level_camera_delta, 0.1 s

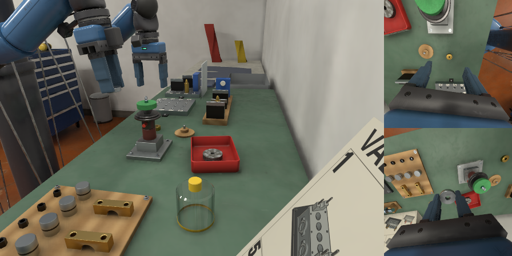R -182 120 553, 15 99 -4, 21 1 98, 36. L -132 168 795, 1 100 -1, -93 1 38, 76. Camera 340, -1 38 92, 100 2 0

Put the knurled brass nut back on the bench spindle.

R523503541501483501490 L500535516501447501500
